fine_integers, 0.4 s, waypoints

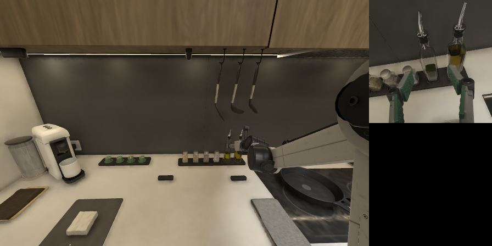R 800 -113 1096, 86 0 -50, 1 -100 1, 65. Base. Head 0 20. Camera 73 200 1514, 94 0 -34, 0 -100 0
79952,-11298,109585,27215,186,15630,6519,0,0,0,0,3500

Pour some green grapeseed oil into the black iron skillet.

81166,-11037,108330,27281,118,15669,6518,1,-1,0,0,3500
